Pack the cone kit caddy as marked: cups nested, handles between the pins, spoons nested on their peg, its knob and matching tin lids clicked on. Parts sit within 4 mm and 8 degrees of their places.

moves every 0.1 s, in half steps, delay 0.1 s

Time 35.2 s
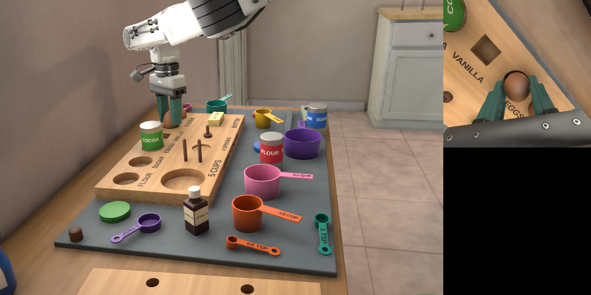C525 R459600507500600494426504567042e496518441

R500498500
hold
hold
hold
hold
R500476500
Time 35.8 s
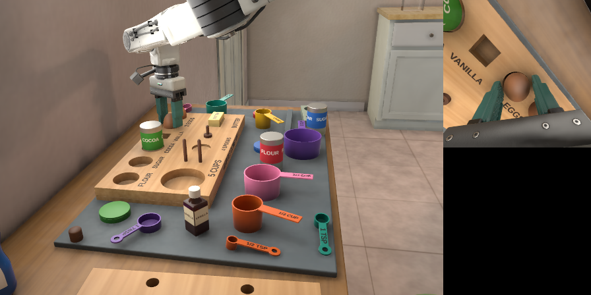C525 R459600507500600494426504567050e496518440

R500450500
R503420500
R511408500500500500519
R548426499e491468466
R589460497501500499500e499488458
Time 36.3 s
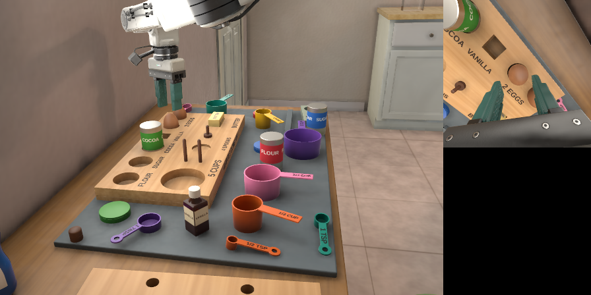C525 R460583507499600495426503567050e493510434

R610482495
R613488495501500499500
R615492497501500499500
R616494498e510518481
R616496498501500499500e508516489
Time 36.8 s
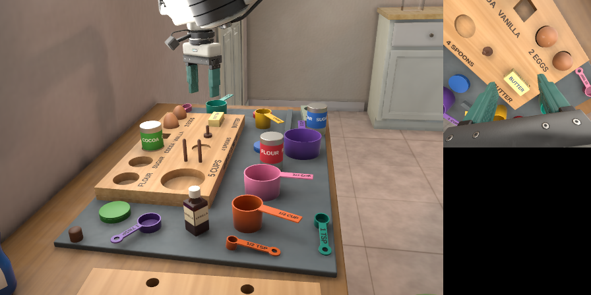C525 R492578506499600496426502567069e496513426

R616498498e507518496
R616500495501500499500e510524504
R615502497501500499500e510528510
R615504497e510530515
R615508497501500499500e512532525
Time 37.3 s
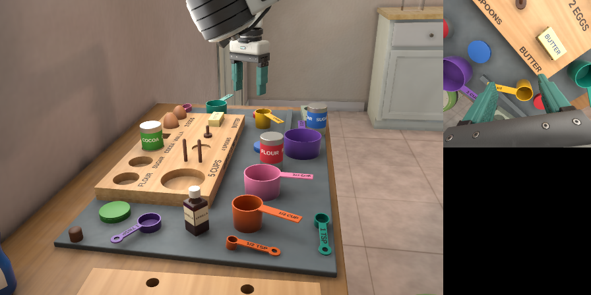C525 R519578505499600498426501567069e498519427

R613510498
R612512497501500499500
R612516497
R603518497501500499500
R581516497
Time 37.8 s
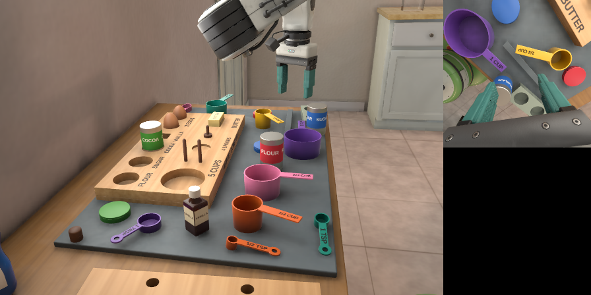C525 R552582504500600499426500567069e503530437

R555512498
R528506500
hold
hold
hold
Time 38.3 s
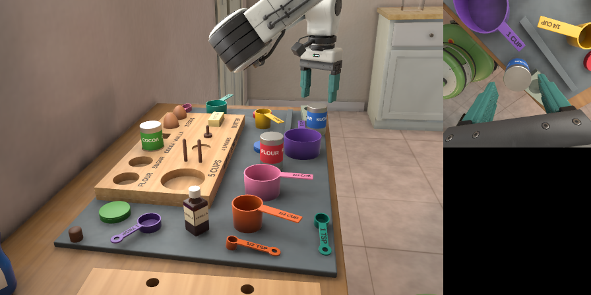C525 R559584503500600500426500567069e506534441

hold
R500512500501500501500
R500526500
R500534500
R500534500
R500532500
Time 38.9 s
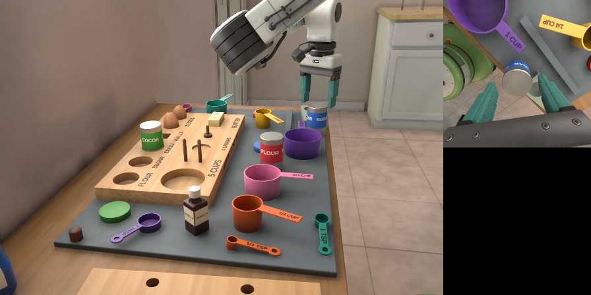C525 R559590503500600500426500567069e507535439

R500526500
R500514500
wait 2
R501500499500500500480
hold
R500498500
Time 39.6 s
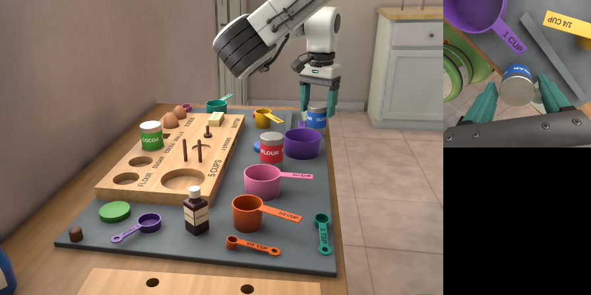C525 R559594503500600500426500567069e507536438

hold
hold
hold
R500496500
R497480497
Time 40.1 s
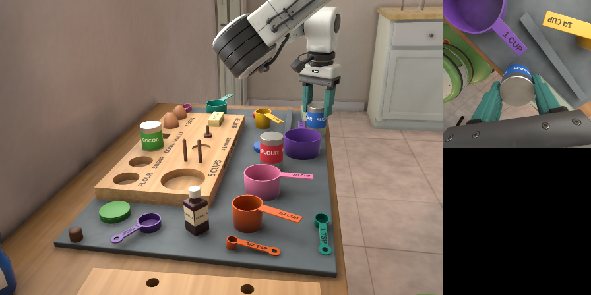C525 R559594503500600500426500567052e507536438

R493456496
R481432493
R467420485e462444491
R442440471e453420460
R417468462e465424424
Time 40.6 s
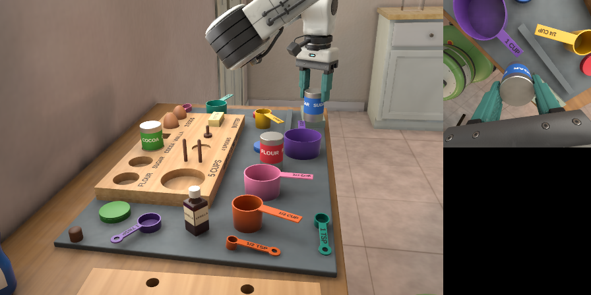C525 R553579501500600500426499567052e500525435

R406486456
R404490455
R403492454
R403494454
R403496454e521476418
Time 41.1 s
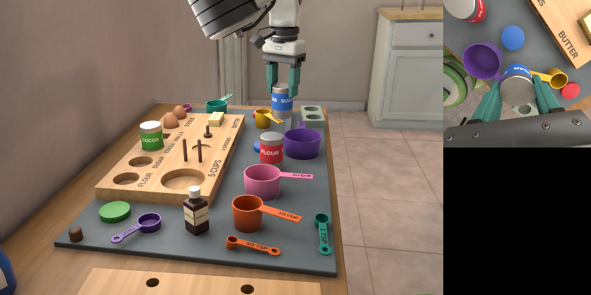C525 R526576488500600500426500567052e499511410

R403496456
R403498456
R403500454
R403502454
R404502455
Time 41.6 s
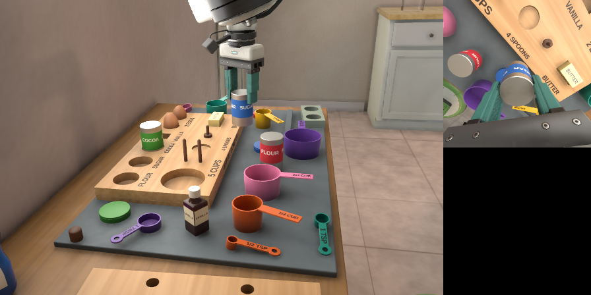C525 R502576477500600500426500567052e505506394

R404504455
R404506455
R403508454
R403510456e500492497
R403512456e496494504
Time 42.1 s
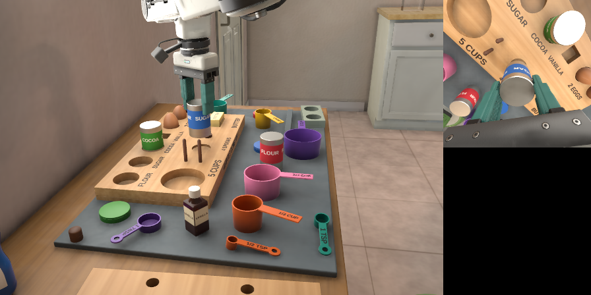C525 R476578465500600500426500567052e507503390

R404512455e493498510
R409514456e492504514
R416516460e490502516
R433514469
R454510478
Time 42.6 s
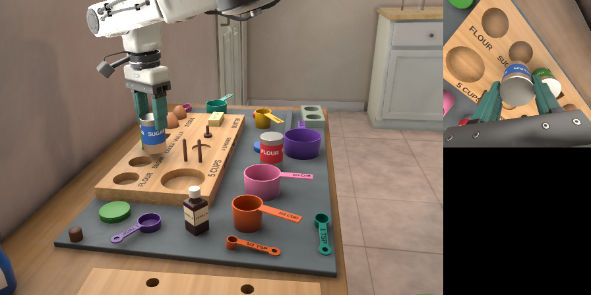C525 R452582454500600500426500567052e504504393

R479504490
hold
hold
hold
R501510501
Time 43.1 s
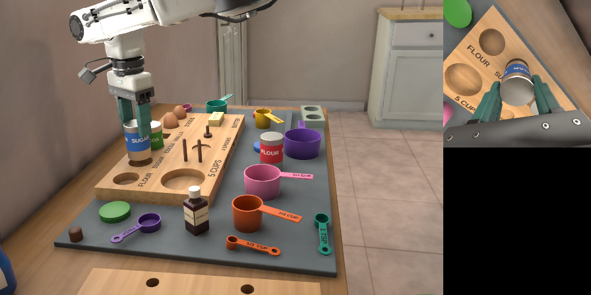C525 R448583452500600500426500567052e504504394

R501522501
R501526501
R501522501
R501522501
R500524500500500500508
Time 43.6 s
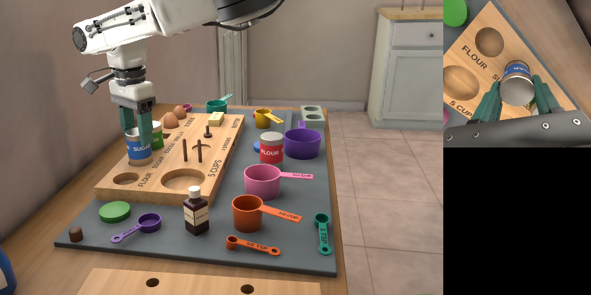C525 R448590452500600500426500567052e504508396

R500516500
hold
hold
hold
hold
R500478500
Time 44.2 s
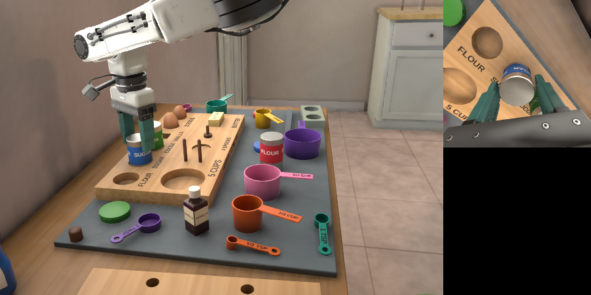C525 R448591452500600500426500567060e504509396

R501452501500500500509e496470490
R507426501e495454482
R520418500
R555440500
R591472501
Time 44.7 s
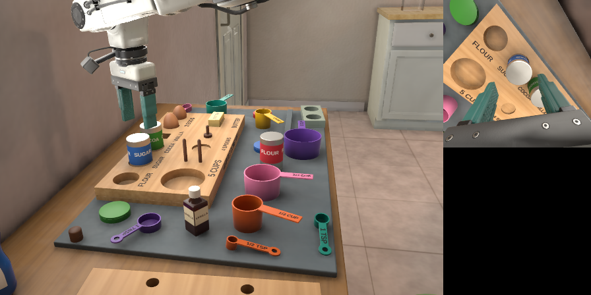C525 R456575452500600500426500567069e505500390

R609492502e536492448
R612498502
R610502504
R610508504
R610510504
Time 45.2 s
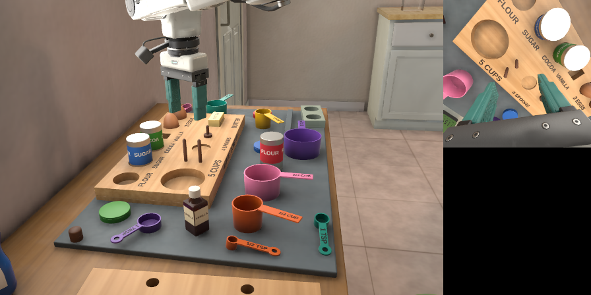C525 R482575453499600500426499567069e515500378

R612512502e529512475
R610516504e527514478
R608522504e525520483
R603526503
R595528503
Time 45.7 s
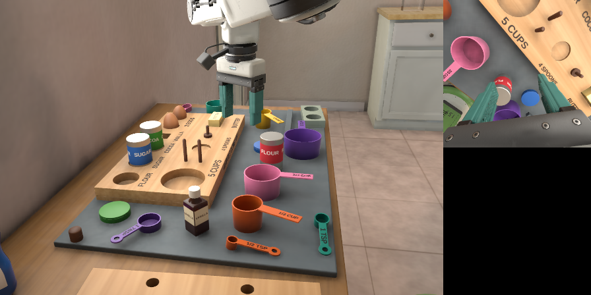C525 R514581453499600500426499567069e522505373

R575524503
R551518502
R524510501
R508504500
hold
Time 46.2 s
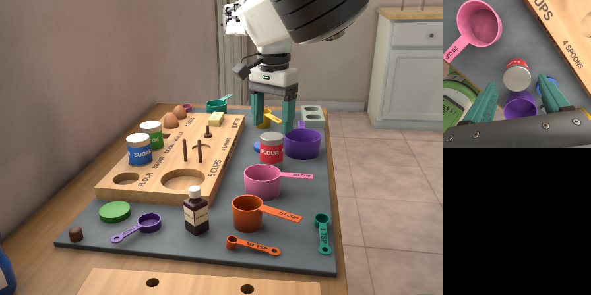C525 R523584454500600500426500567069e525510372

hold
R500512500
R500526500
R500534500
R500534500
R500530500
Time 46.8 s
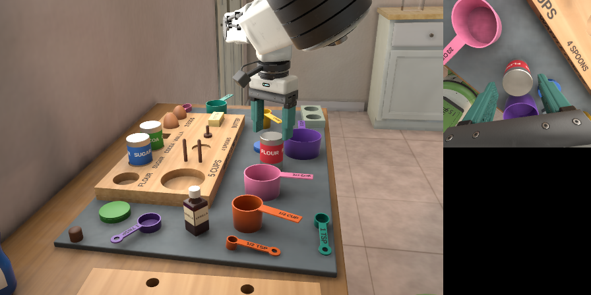C525 R523590454500600500426500567069e526513373

R500524500
R500514500
hold
R500500500
R500500500500500500480
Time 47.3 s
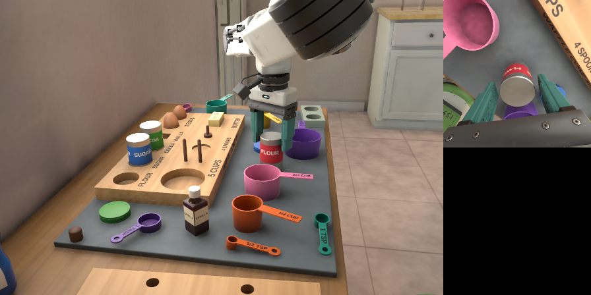C525 R523594454500600500426500567069e526514373

hold
hold
R500498500
hold
hold
R500496500
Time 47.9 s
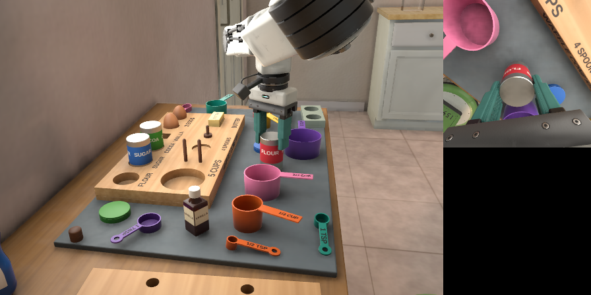C525 R523594454500600500426500567051e526514373

R493482499
R482464496
R459448488
R437438484
R425434480
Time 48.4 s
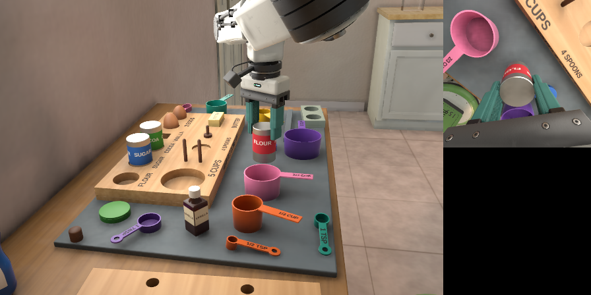C525 R512582451500600500426500567051e524506371

R423436479
R420436476
R419440477
R413448477
R409462476
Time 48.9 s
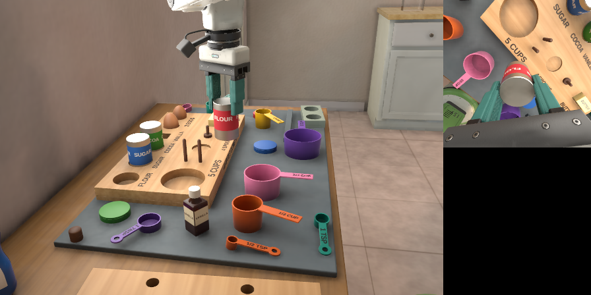C525 R490567445500600500426500567051e522494370

R406480473
R403498473
R403518473
R408534475
R410544475e474520530
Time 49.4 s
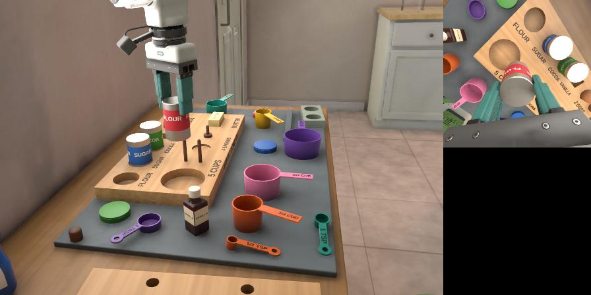C525 R465570438501600500426500567051e517495375

R412546476e471522536
R415548476e471526539
R423548479e472526540
R440538484
R462526491
